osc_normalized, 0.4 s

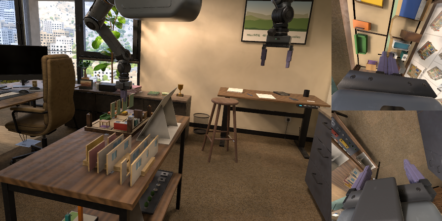R 367 -388 480, 0 0 -100, 0 -100 0, 94. L 357 506 174, 0 0 -100, 33 -95 0, 5. Base. Camera -880 -625 544, 81 53 -25, 55 -83 5

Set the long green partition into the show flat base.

[0.000, 0.000, 0.000, 0.000, 0.000, 0.000, -1.00, 0.035, 0.022, -0.301, 0.000, 0.000, 0.000, 1.00, 0.000, 0.000, 0.000]
